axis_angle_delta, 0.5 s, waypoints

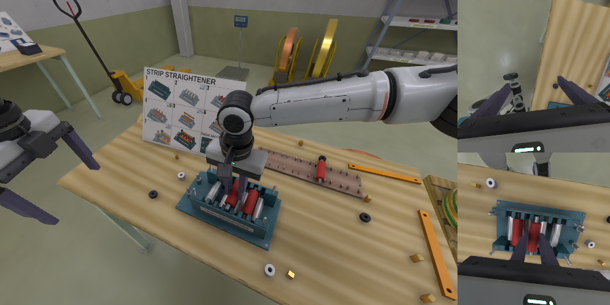R 415 16 88, 0 -1 -100, 32 95 -1, 28. L 332 375 179, 0 0 -100, 100 0 0, 128. Base. Camera 151 8 517, 70 7 -72, 10 -100 0

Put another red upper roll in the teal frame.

right position: 0.0 0.0 -1.2; gripper: 0.0
left position: 0.0 0.0 0.0
base: 0.0 0.0 0.0
